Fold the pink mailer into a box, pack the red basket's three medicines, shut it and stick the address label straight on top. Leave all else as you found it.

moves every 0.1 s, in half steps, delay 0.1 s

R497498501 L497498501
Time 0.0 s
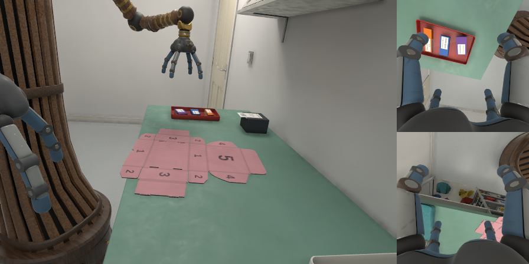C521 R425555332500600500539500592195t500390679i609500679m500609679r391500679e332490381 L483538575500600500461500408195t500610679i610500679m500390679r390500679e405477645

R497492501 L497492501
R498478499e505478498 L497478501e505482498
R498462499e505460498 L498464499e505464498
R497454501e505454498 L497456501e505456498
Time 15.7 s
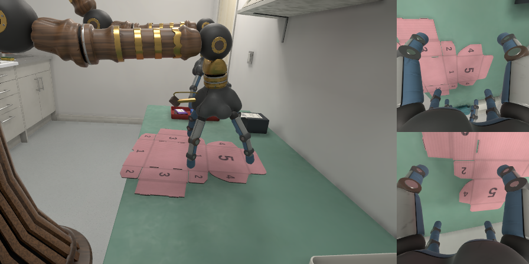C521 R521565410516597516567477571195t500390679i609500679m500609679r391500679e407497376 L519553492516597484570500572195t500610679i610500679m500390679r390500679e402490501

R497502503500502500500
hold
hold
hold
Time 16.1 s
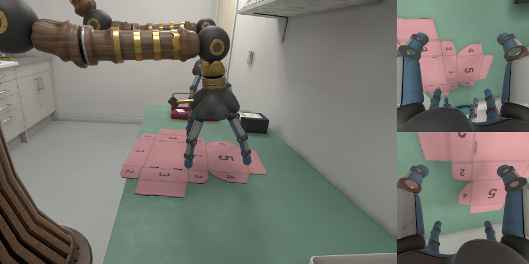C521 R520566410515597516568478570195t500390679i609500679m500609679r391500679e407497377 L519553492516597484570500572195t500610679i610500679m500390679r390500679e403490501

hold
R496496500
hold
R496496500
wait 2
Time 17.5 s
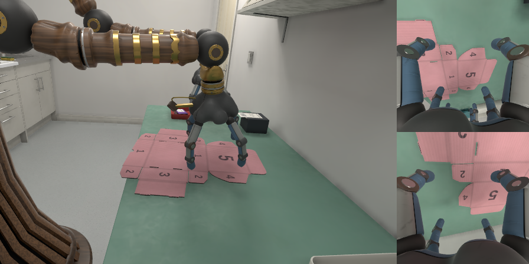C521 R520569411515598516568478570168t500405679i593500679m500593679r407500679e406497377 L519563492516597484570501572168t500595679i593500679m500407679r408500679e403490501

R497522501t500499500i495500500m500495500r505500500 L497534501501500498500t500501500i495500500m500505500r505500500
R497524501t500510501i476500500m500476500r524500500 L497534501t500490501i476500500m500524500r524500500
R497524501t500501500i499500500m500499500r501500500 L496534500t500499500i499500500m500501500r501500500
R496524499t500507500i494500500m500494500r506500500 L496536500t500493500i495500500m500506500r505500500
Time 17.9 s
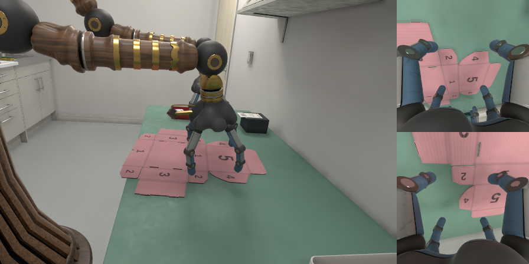C521 R520575411515597516568478570155t500409680i584500679m500584679r416500679e407497377 L519572492516598484570500571155t500591680i583500679m500416679r417500679e404489501

R496526499t500498499i511500499m500511499r489500499 L496536499t500502499i511500499m500489499r489500499
R496528499 L498536499
R496532500 L496538500
R494536500 L494538500i503500500r497500500
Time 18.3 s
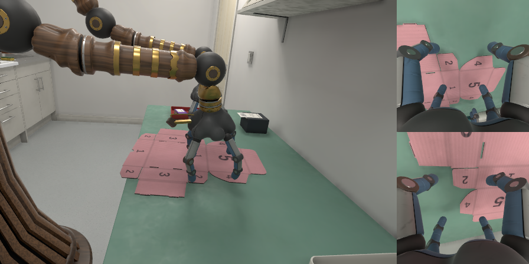C521 R520581411515597516568478570152t500413679i585500679m500585679r415500679e407496377 L519580492516598484570500571152t500587679i585500679m500415679r415500679e405488501

R494532500 L494532500
R496522500 L494522500
R496510499 L496510500
hold
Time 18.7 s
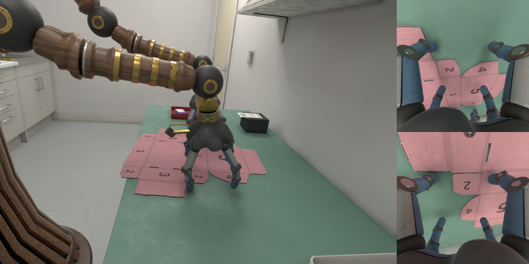C521 R519588411515598516568478570155t500412679i587500679m500587679r413500679e408496378 L518588492516598485570500571155t500588679i588500679m500413679r412500679e407487501

R498500499501502498500
Li501500500
hold
R496500500 L496500499
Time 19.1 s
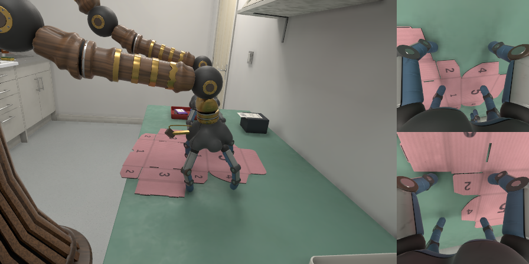C521 R519588410515598516568478569155t500413679i587500679m500587679r413500679e408496378 L518588492516598485570500571155t500588679i587500679m500413679r412500679e407487500

R491502501 L492502499
R485504500 L483502500i501500500
R472504500501496498500 L463502500498498499500i502500500
R461504502503494499500 L444502501498494499500i503499500
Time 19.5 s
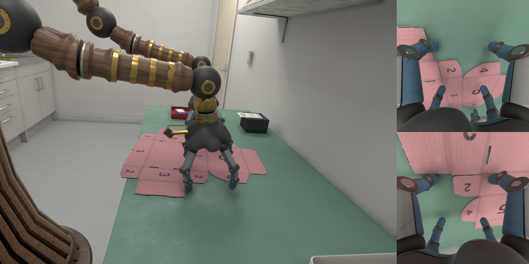C521 R518589410515598515568478570154t500414679i587500679m500587679r413500679e407497378 L516588492516598485570500571155t500588679i586501679m500413679r412500679e406488500

R456502502503494499500t500497499 L435502502498492499500
R454502503503494499500t500496499 L435502502498492499500i504498500
R457502505503494499500 L437504501498492499500
R458502503503492499500 L437504501498492499500
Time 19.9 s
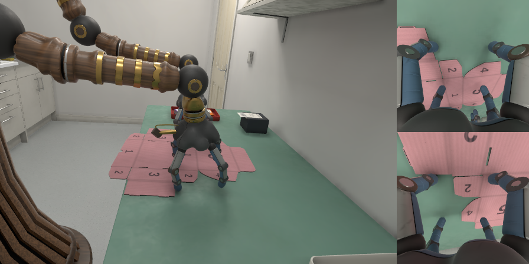C521 R509589411515598516564478574155t500413678i587500679m500587679r413500679e399500377 L503588493517598486566500575155t500588679i587501679m500413679r412500679e391497500

R458502503502492501500t500497500 L435504500498492499500i504498500
R460504503502494501500t500497501 L440504500498492499500
R471502502 L459504501
R484504502 L478504500i504498500
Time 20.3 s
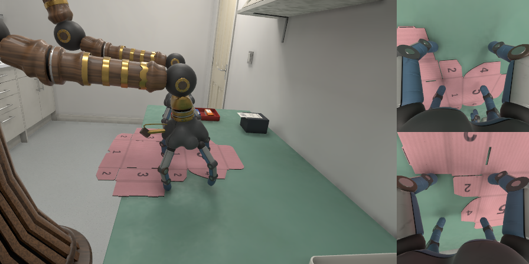C521 R501589412514598517560478577156t500412679i587500679m500587679r413500679e391503376 L491588493518598487562499578156t500588679i587501679m500413679r412500679e376503498

R493504502503500499500
Li505498500
R496504500503500499500
Rt500499500
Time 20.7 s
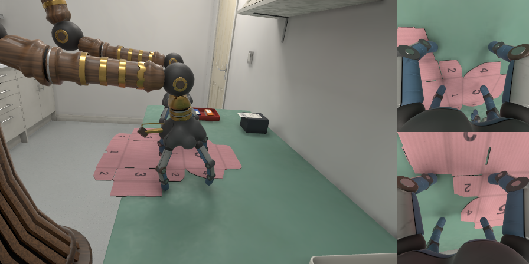C521 R500589412513598517560479577156t500411679i587500679m500587679r413500679e390503376 L490588493517598487562500578156t500588679i587500679m500413679r412500679e375503498

R496500499t500502500i497500500m500497500r503500500 L496500500
R498488499t500509500i491500500m500491500r509500500 L498490499
R496474499t500512500i488500500m500488500r512500500 L502478494
R477456497t500511500i488500500m500488500r513500500 L512480475504500501500i499500500
R451448493i488500500m500488500r512500500 L519490452509500504500i497501500
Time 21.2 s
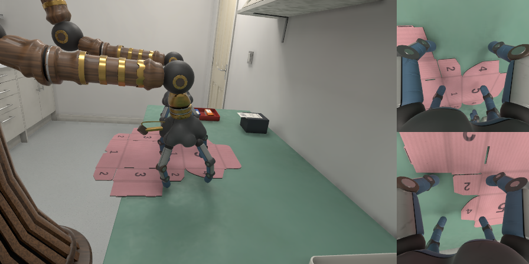C521 R500586412514598517560478577141t500419679i580500679m500580679r420500679e389504376 L490586492517598486562500579156t500588679i591499679m500413679r412500679e374504498

R429458489500502500500t500504500i488500500m500488500r512500500 L526496429511500504500
R415472488t500504500i488500500m500488500r512500500 L530498413509500504500
R408486487t500507500i495500500m500495500r505500500 L534496410509500504500
R411494486t500511500i495500500m500495500r505500500 L536498415509500504500
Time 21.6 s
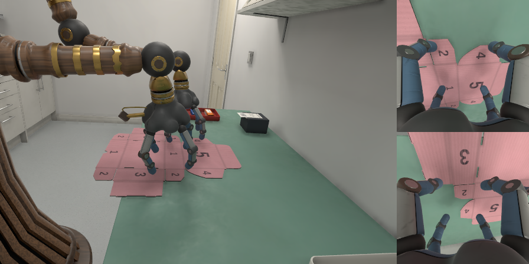C521 R486577410514597517560477576120t500426679i566500679m500566679r434500679e373507375 L496586478514599494562496579156t500588679i589499679m500413679r412500679e383500494

R412500484499500502500t500512500i496500500m500496500r504500500 L539502434509500506500
R412500482497500503500t500503499i492500499m500492499r508500499 L537508456507500509500
R415502481t500513497i476500495m500476495r524500495 L532522480504500512500
R418502480t500502500i498500500m500498500r502500500 L523534496499500513500
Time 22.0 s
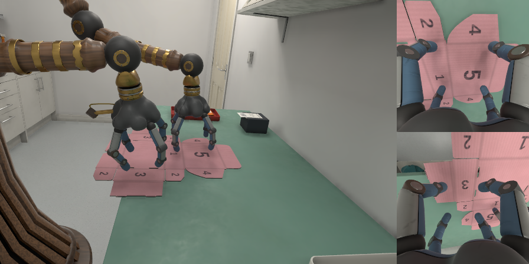C521 R466576406514598517561478577103t500438679i560500679m500560679r440500679e353508375 L505587463508600501562494578156t500588679i589499679m500413679r412500679e400492488

R415504477499500502500i505500501m500505501r495500501 L509532504497500507500
R412504473 L499526504
R408506472 L494520504500500500500i499501500
R409510468497500503500 Lm499500501
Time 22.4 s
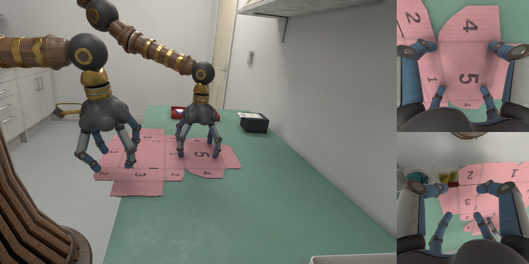C521 R448577400513598516561479577097t500441679i557500678m500557678r443500678e334506375 L509593463501600500562499578156t500588679i589499678m501412678r412500679e414482485

R412514467 Li498502501
R413516465e421470505 L493518502m499500501
R412518463e420466507 Li498502501m499500501
R410520462499500502500 Li497502501
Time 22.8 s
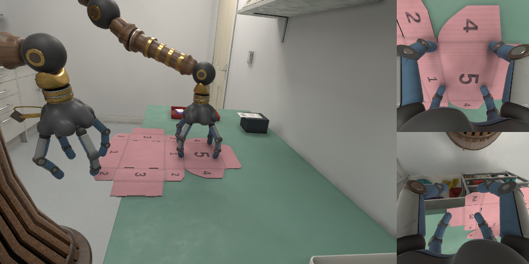C521 R427580392512598515561481577099t500440679i559500679m500559679r441500679e315500375 L509593463500600500562500578156t500588679i589499678m501412678r412500678e416480484

R409524459 Lm498500501
R410526460497500501500 Li496502501
R413528459
R417530459
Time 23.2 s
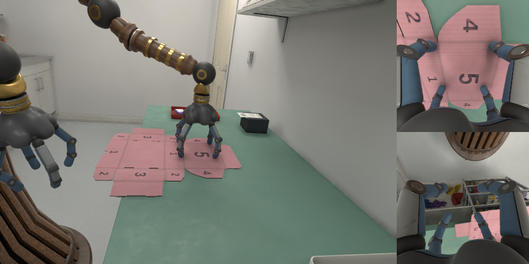C521 R407585383511598515561482577099t500440679i559500679m500559679r441500679e298491375 L509593463500600499562500578156t500588679i589499678m501412679r412500678e416480484

R446520474e465476501 Li496502502m498500501
R480506492e489492506 Li495503502r500499501
R498500499 Lm498499501r501499501
hold
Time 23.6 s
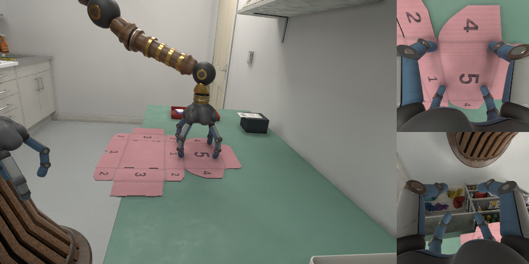C521 R395589377512598514561482577099t500440679i559500679m500559679r441500679e289485374 L508593463500600500562501579156t500588679i589500679m500413679r412500679e416480484

Lm497499500
Li495503501
R501500503
Li494503501
